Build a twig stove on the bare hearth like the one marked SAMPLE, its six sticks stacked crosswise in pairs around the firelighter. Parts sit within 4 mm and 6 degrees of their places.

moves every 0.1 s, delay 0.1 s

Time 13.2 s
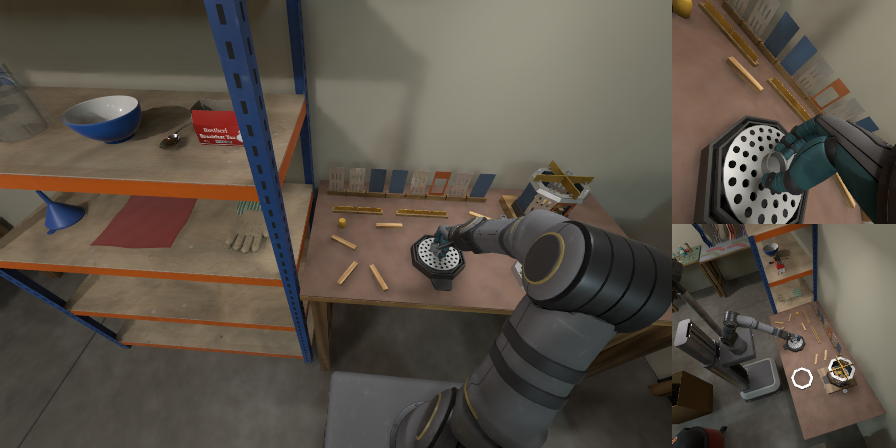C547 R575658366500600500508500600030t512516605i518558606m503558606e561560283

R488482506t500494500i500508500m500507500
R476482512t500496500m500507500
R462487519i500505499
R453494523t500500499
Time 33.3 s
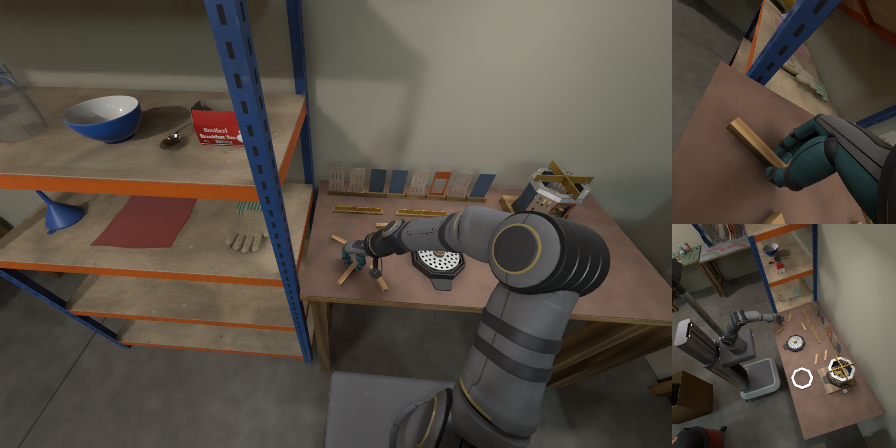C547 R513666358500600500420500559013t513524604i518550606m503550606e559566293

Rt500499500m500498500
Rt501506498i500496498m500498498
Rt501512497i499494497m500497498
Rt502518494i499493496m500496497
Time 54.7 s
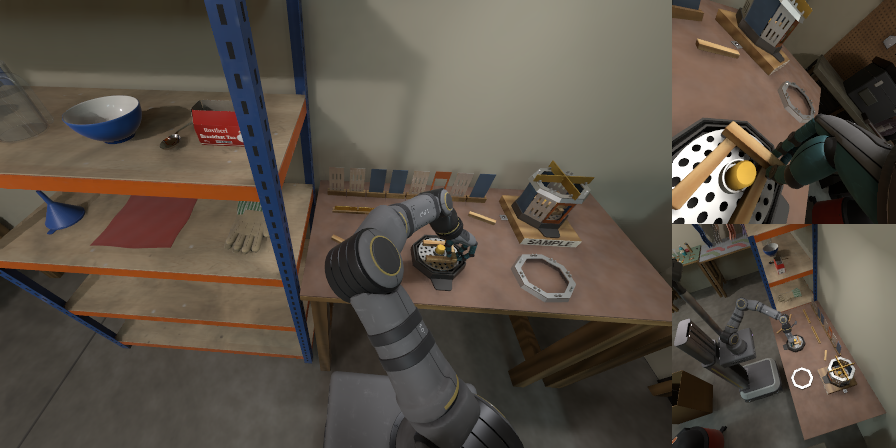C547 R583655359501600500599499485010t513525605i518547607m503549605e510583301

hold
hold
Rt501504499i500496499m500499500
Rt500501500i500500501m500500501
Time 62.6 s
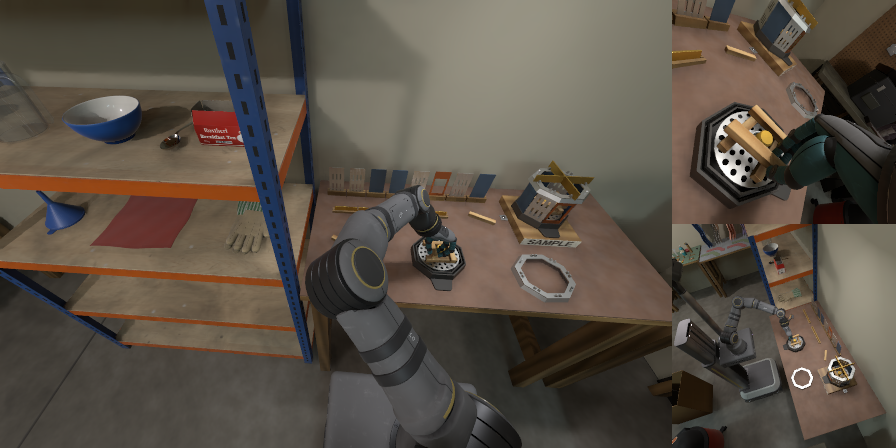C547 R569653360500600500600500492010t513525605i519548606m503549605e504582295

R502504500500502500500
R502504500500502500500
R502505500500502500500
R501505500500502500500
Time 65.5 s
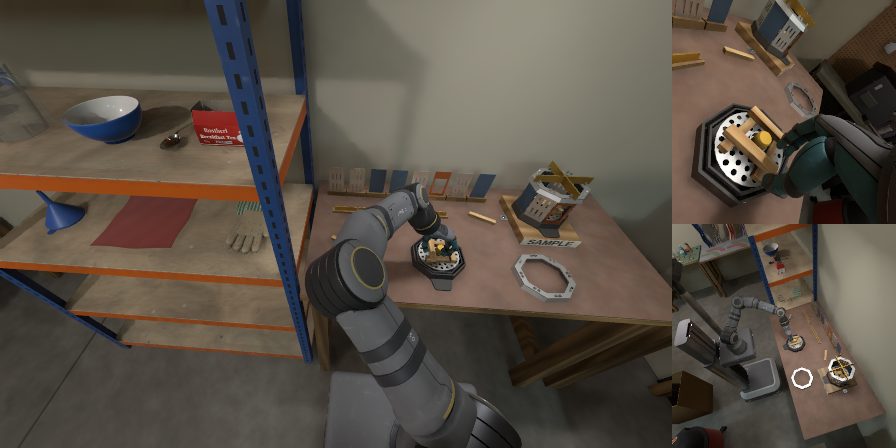C547 R567650360500600500600500492035t512516604i518564606m503563605e504581294

R448502516500468500500
R444508517500465500500t500500501
R443510517500465500500
R443511517500465501500
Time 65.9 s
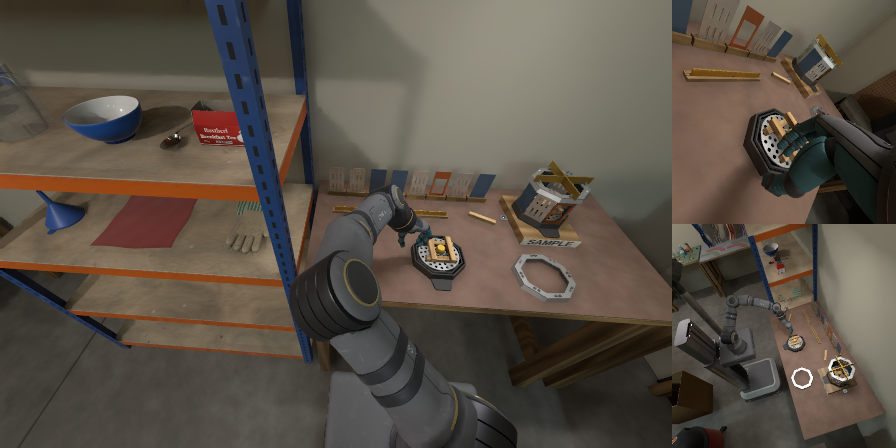C547 R550650366500600500596500529035t512515604i518563605m503563605e500577286

R444510518500465501500
R444510518500465501500
R446510517500469501500
R450509515500475501500
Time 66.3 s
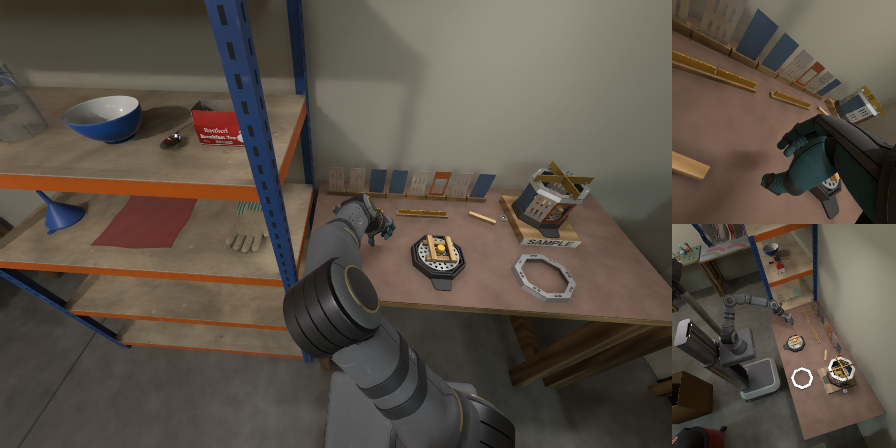C547 R528654372500600499573500568035t512516605i517564605m503563605e500574282

R462507512501484501500
R480503507
R494501502
hold
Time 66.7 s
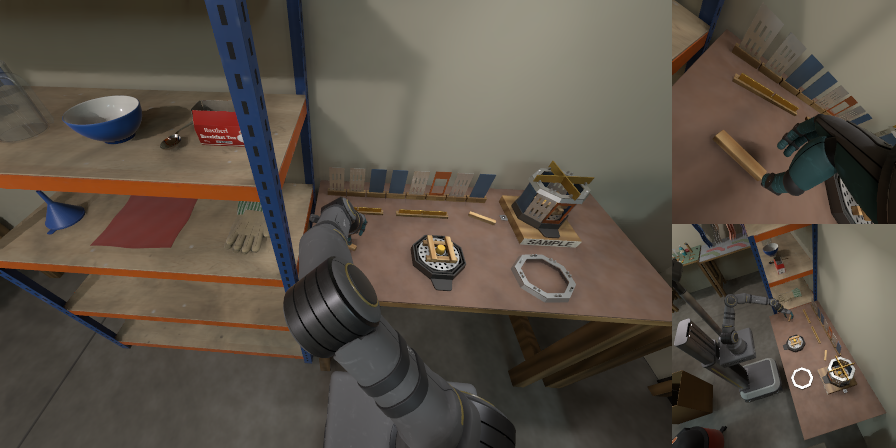C547 R513657377500600500555500584035t512516605i517564605m503563605e500575283

R501500500500500500500
hold
R502505500t500506499i500496500m500495500
R502516500t500506499
R502524500t500505500i500496500m500495500
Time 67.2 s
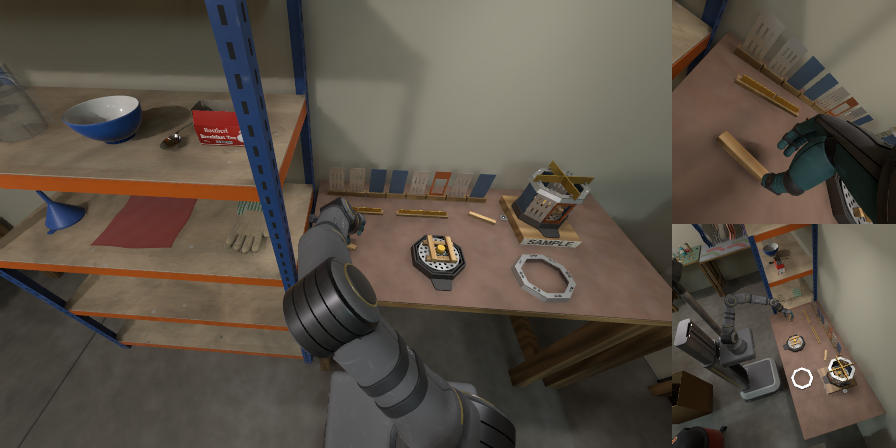C547 R513657377500600500555500584033t512517605i517563605m503562605e499575283

R502525500t500503500i500496500m500495500
R501518500t500503500m500495500
R501509500t500503500i500497500m500495500
Rt500503500i500497500m500495500
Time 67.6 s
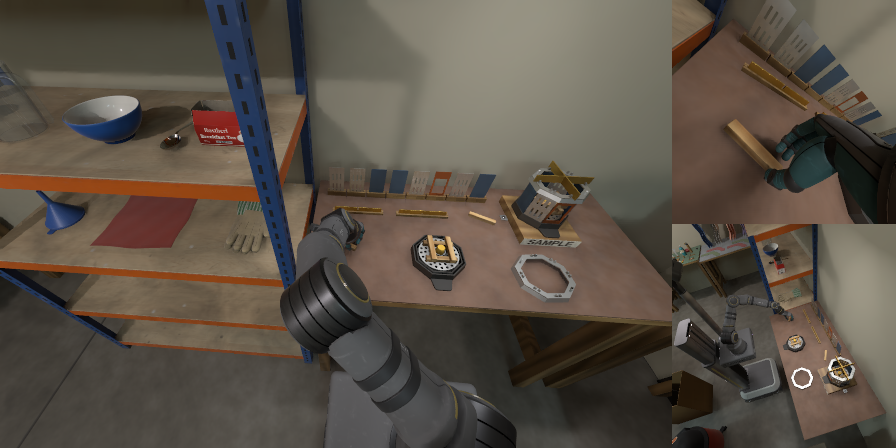C547 R513665377500600500555500584022t513522604i517558605m503555605e498579285

Rt500503500i500497500m500495500
Rt500503500i500497500m500495500
Rt500504500i500497500m500495500
R501500500t500499500i500496500m500499500
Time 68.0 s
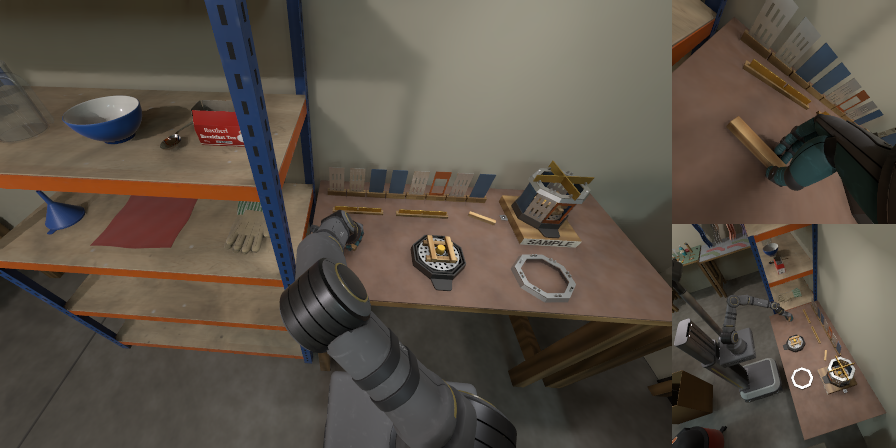C547 R513666377500600500555500584014t513525604i517554605m503549606e498580286

Rm500501499
Ri500496500
Ri500496500
Ri500496500
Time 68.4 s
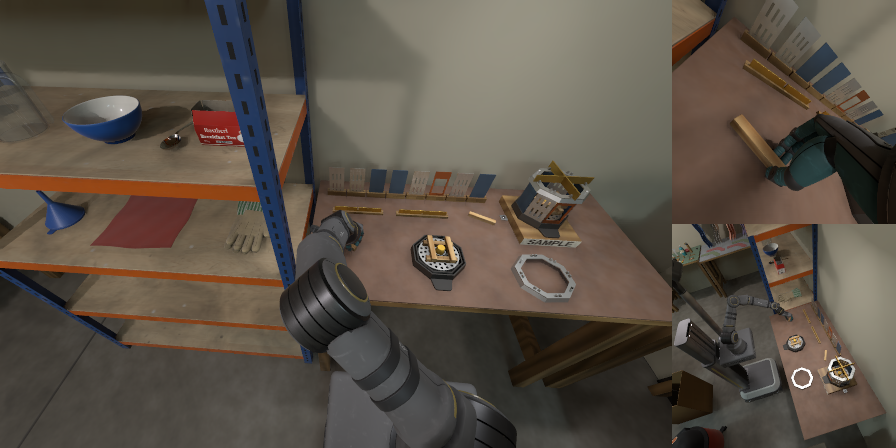C547 R513666377500600500555500584013t513524604i517550605m503550605e498580286

Rt500504499i500499499
Rt501511497i500497498m500498499
Rt501516495i500494497m500496498
R502494500t501512497m500496499
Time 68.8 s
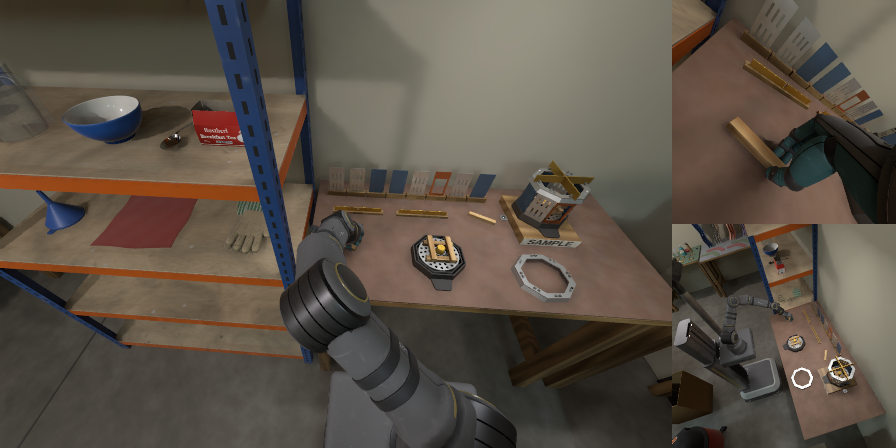C547 R513666377500600500555500584011t513526604i517549605m503550605e498580286

R503484499500499500500t501508498i500495498m500497499
R511474497500497500500t501506499i500496499
R524469494500493500500t501505499
R538471491499491500500m500498499
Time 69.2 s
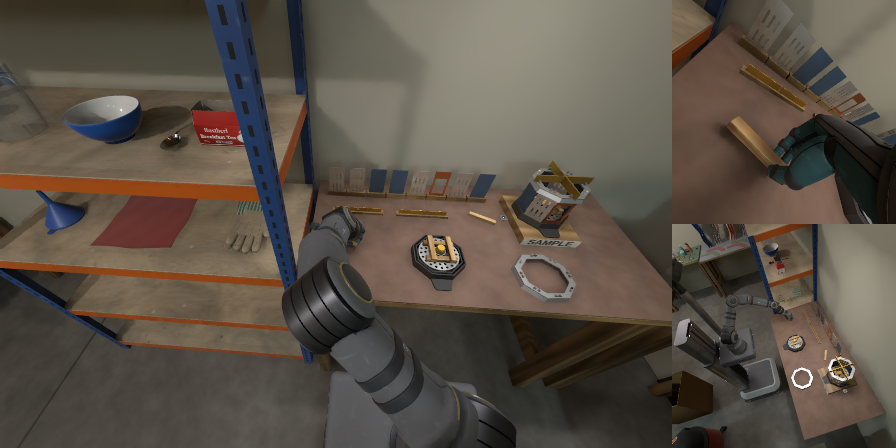C547 R515662376500600500553500585010t513527604i518549605m503549605e499576284

R548476489499489500500t501505499
R553483488499489500500i499497499
R556488487500489500500t500504499
R557491487500489500500m501499500
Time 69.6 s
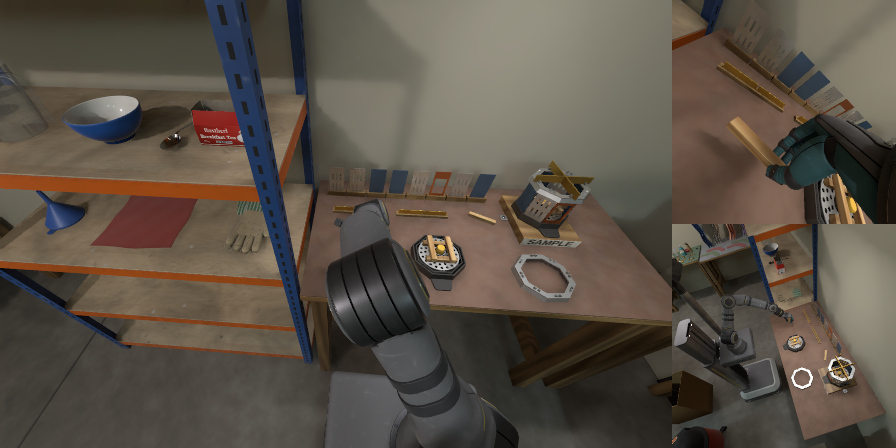C547 R530652373500600500542500591011t513526604i518549605m503549604e513564282

R557491487500489500500
R556491487499489500500
R554491487499489500500
R554491487500489500500
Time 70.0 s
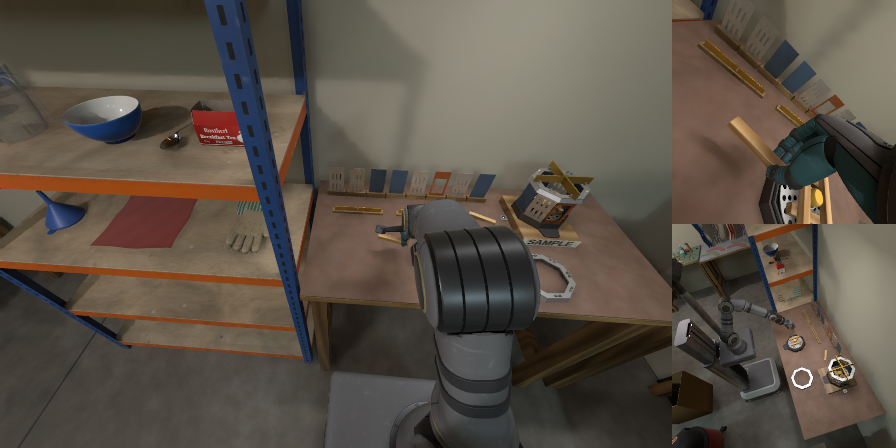C547 R553649367500600499527501596011t513526604i517549605m504550605e538555279

R556491487500489500500e538497489
R556492487500490500500e531499492
R552495488500490500500e525502496
R543501490500492500500e521503501
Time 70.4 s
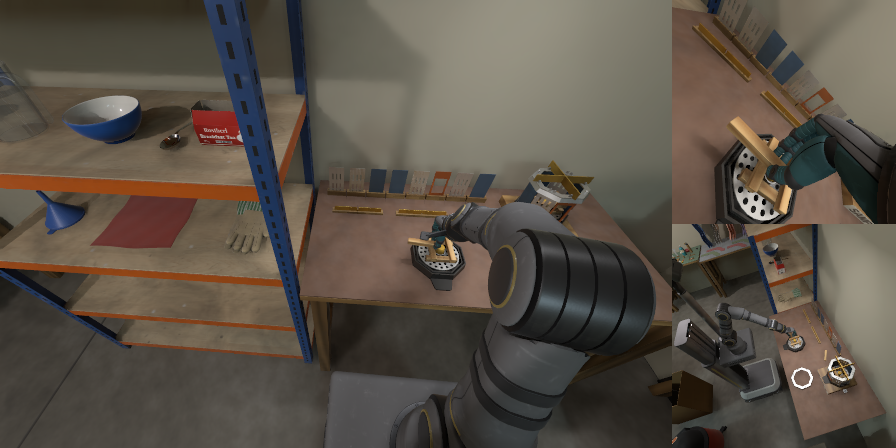C547 R571646363500600499515501599011t513526604i517549605m504550605e548554276

R528509494
R515512497
hold
hold
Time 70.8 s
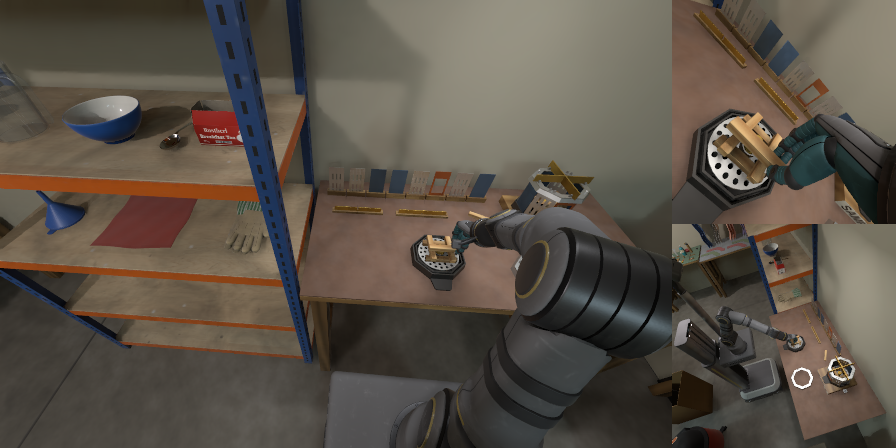C547 R582648360500600499508500600011t513526604i517549605m504550605e554555277

hold
R500500500
R500502500
R500503500500499500500
R500505500
R500505501
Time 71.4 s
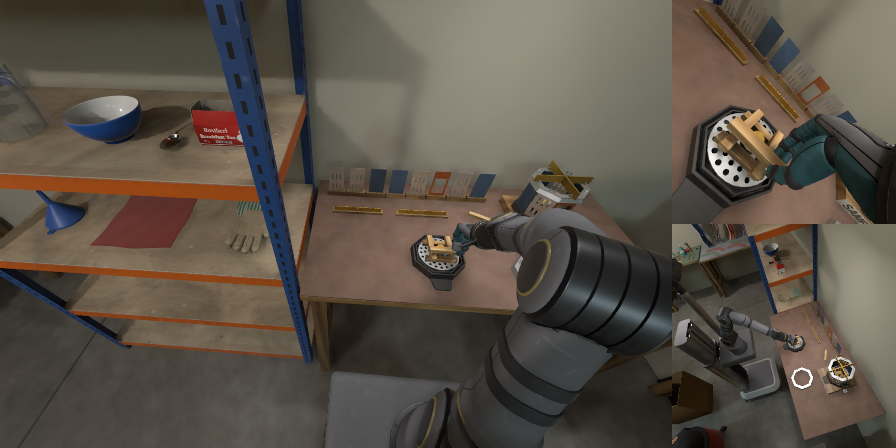C547 R583649360501600499507501600011t513526604i517549605m504550605e555556278

R500505501
R500505500
R500505500
R500505500
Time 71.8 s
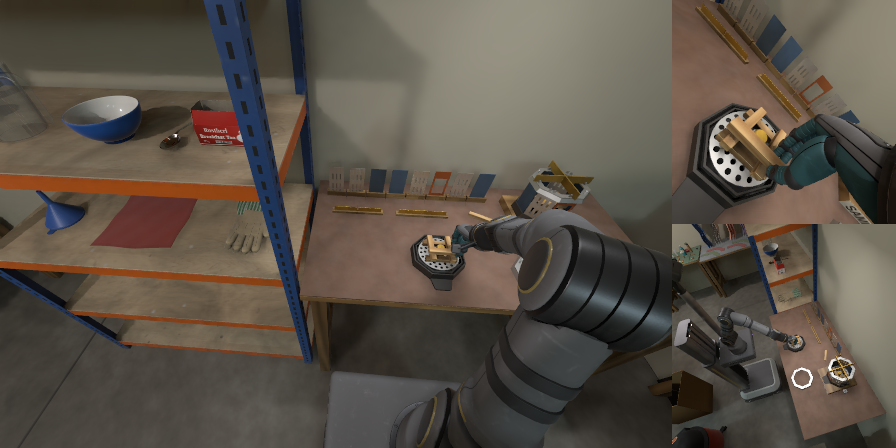C547 R583651360501600499507501600011t513526604i517549605m504550605e556556278

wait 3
Rt501502500i500499500
Rt500501500i500499500m500499500
Rt500499500i500501500m500501500
Rt500498500i500502500m500502500
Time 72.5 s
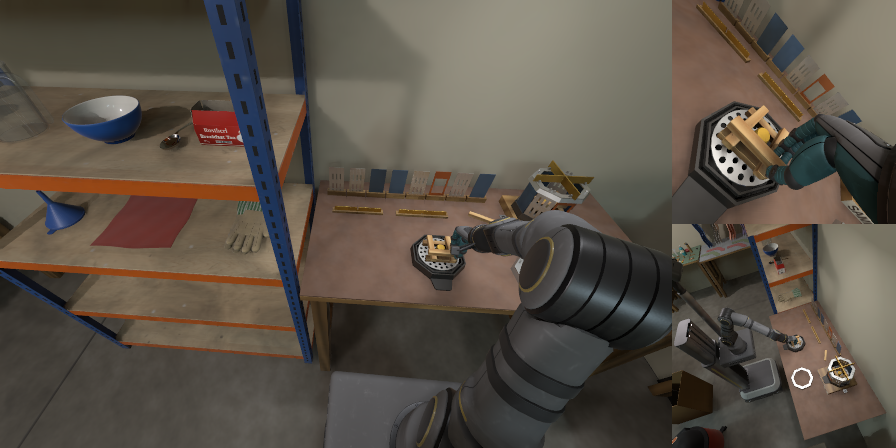C547 R583652360501600499507500600012t513525605i517550605m504550605e557557279

Rt500498500i500503500m500503500
Rt500497500i500503500m500503500
Rt500493500i500509500m500509500
Rt500492500i500510500m500511500
Rt500494500i500509500
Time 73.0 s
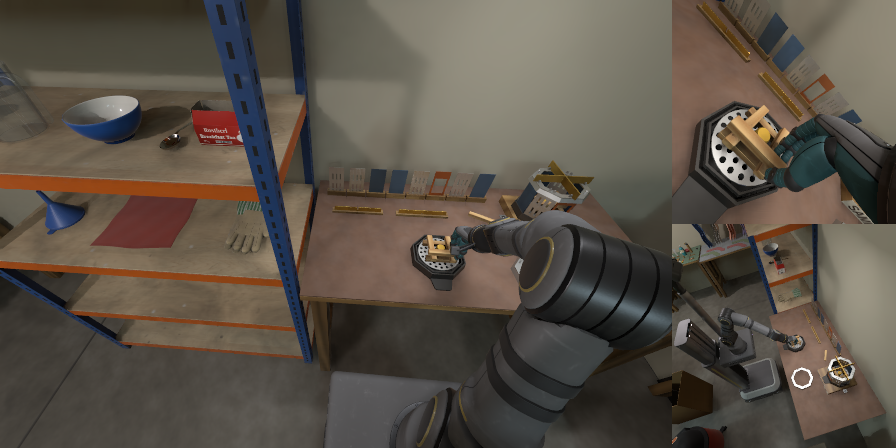C547 R583653360501600499507501600021t513521605i517554605m504554605e557557279

hold
hold
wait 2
R500498500
R500495500
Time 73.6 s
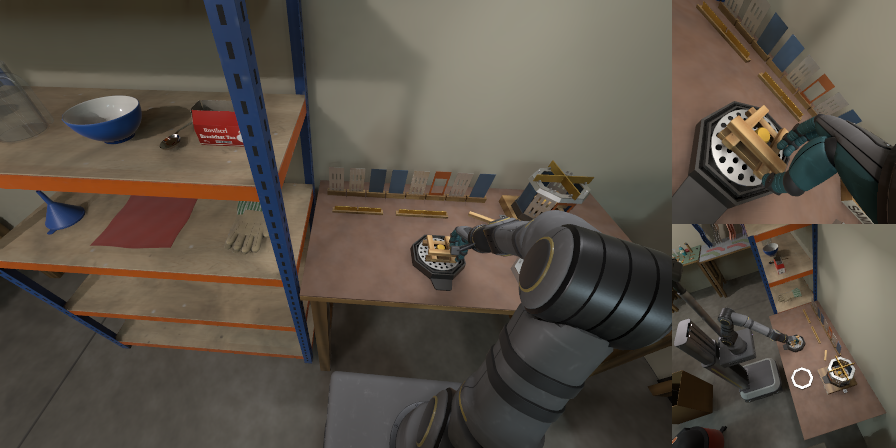C547 R583653360501600499507501600035t512516605i517563605m504563605e557557279

R500489500
R503484503500501500500
R508480509500506500500
R514482517500511500500
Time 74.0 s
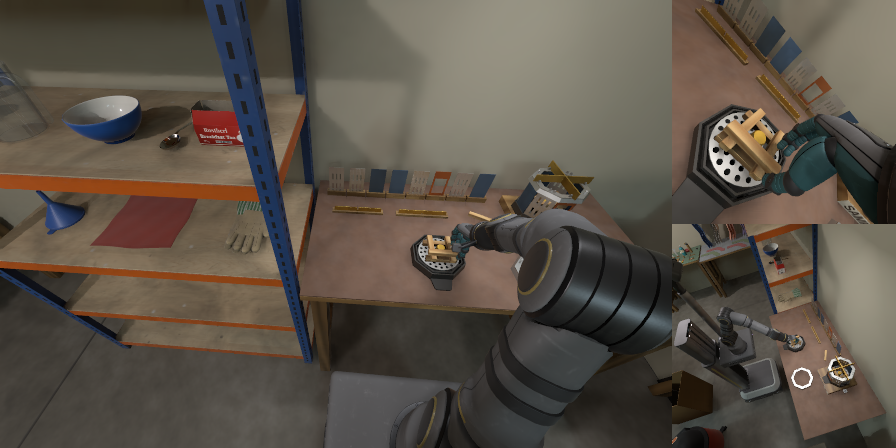C547 R583649360500600500508500600035t512516605i517563605m504563605e555556278

R519487524501516500500
R523494528501518500500
R525499529500519500500
R524505528500519500500
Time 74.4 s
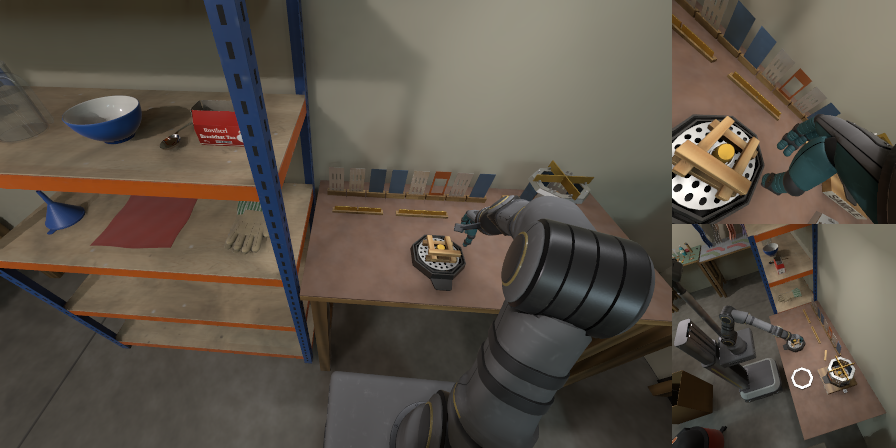C547 R589644368500600500525500597035t512516605i517563605m504563605e553557282

R523513527501519500500
R519522523501518499500
R514532517501516499500
R509532510500512499500
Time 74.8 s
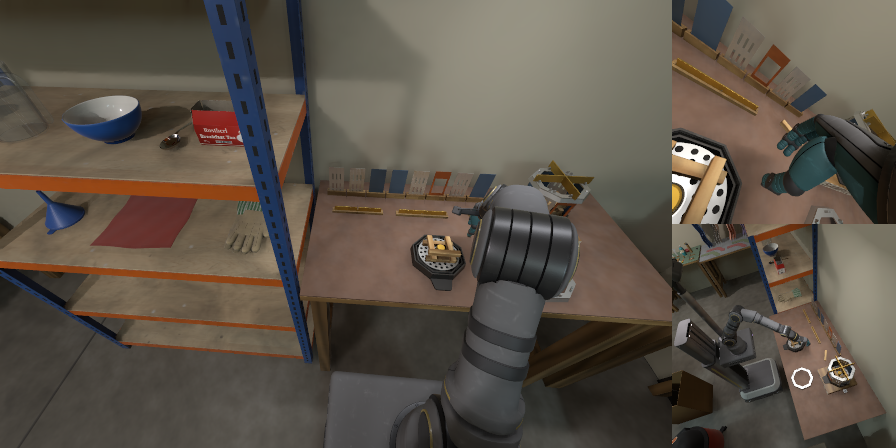C547 R598648377500600500547500588035t512516605i517563605m504563605e551565295

R505521504
R502508501
R500502500501501500500
hold
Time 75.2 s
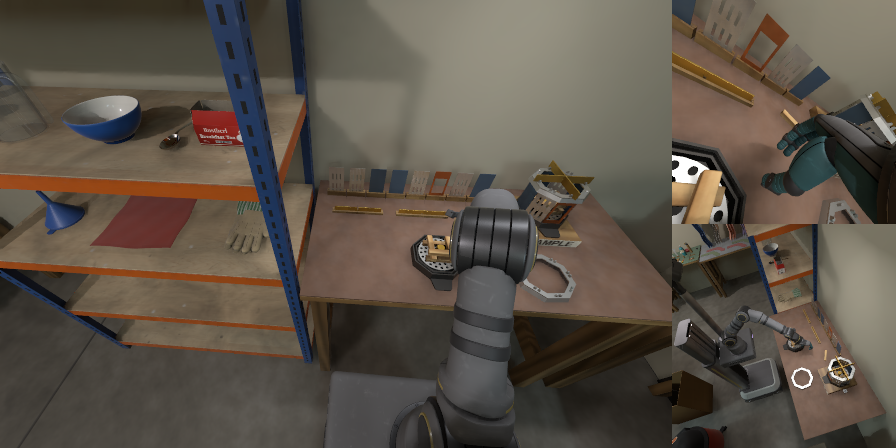C547 R600656380500600500556500583035t512516605i517563605m504563605e549570301

R500500500
B502498500
B509490500
B520479500
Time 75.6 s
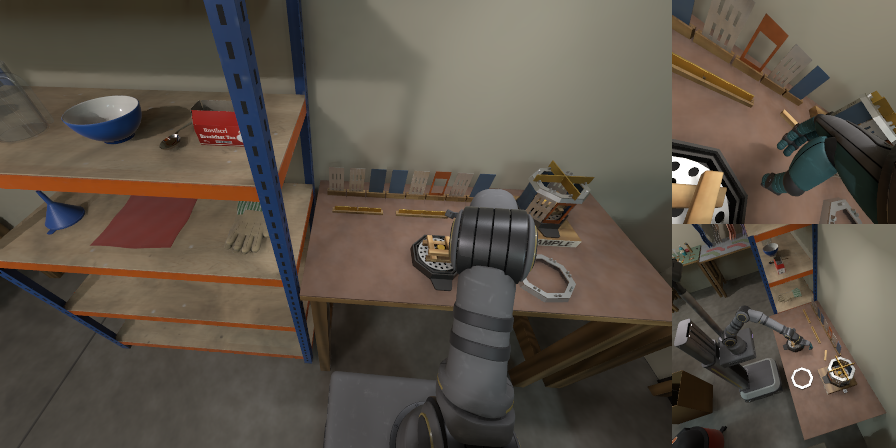C547 R600656380500600501557499582035t512516605i517563605m504563605e549570301

B529468500
B536461500
B538458500
B537460500
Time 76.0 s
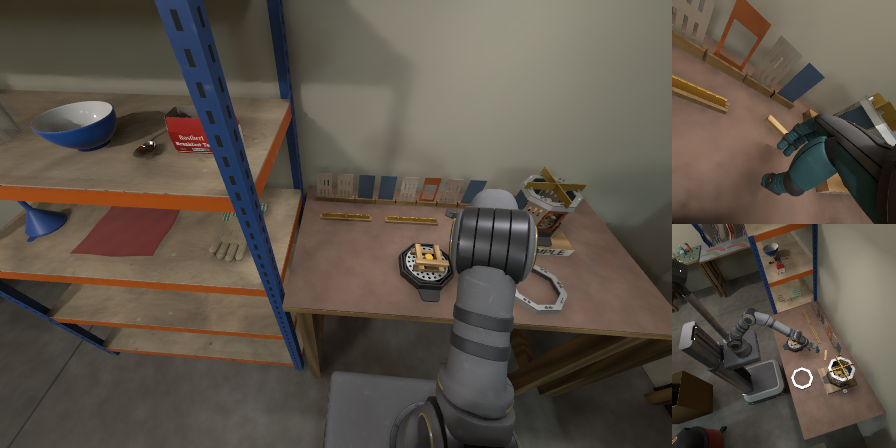C547 R600656380500600501557499582035t512516605i517563605m504563605e549570301

B532465500
B525473500
B514485500
hold
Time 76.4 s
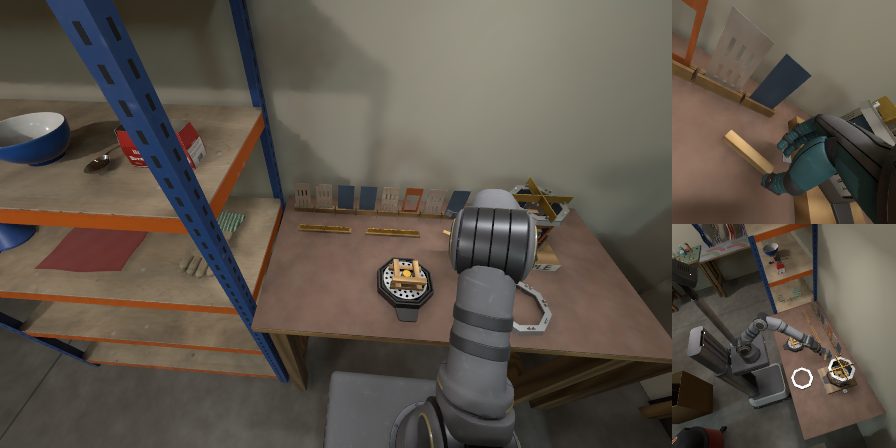C547 R600657380500600500557500582035t512516605i517563605m504563605e548570300

hold
hold
hold
hold
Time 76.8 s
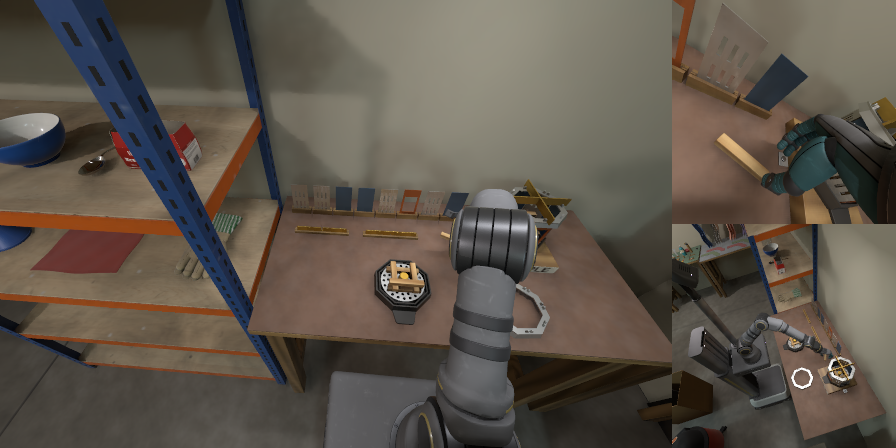C547 R600656380500600501557499582035t512516605i517563605m504563605e549570301

hold
R501511500500496500500t500504500i500498500m500498500
R501522500499493500500t500507500i500495500m499495500
R502526499
